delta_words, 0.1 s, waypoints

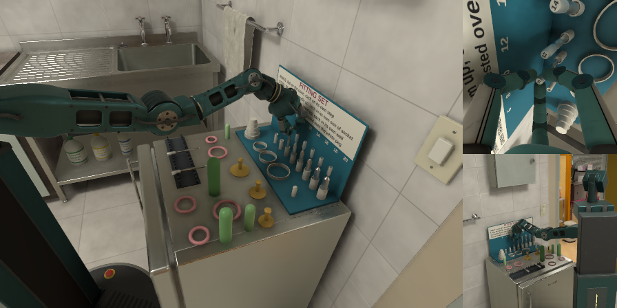R 212 456 743, 40 89 22, -92 40 6, 10, tips 0 -13 151, 12 7 152, -11 6 153. Base. Camera 588, 1 61 79, 100 -2 0

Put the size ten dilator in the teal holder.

R up 1 open 1t500498500i501501500m499501500 B500500500
